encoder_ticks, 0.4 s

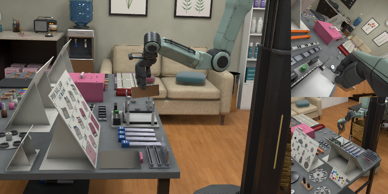R joints -15 11 101 -43 -113 76, 531 -15 172, -9 -5 -99, 19 -98 4, 0, tips 19 46 149, 30 66 150, 8 66 150, -13 52 67. Torso joints 748. Base. Camera 677 1608 577, -10 -96 -27, -100 9 4
1879,2168,3193,1564,762,2909,0,19,46,149,30,66,150,8,66,150,-13,52,67,748,0,0,2048

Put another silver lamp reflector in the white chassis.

1955,2183,3064,1575,818,3009,0,21,53,146,30,62,148,8,63,148,-13,51,68,748,0,0,2048
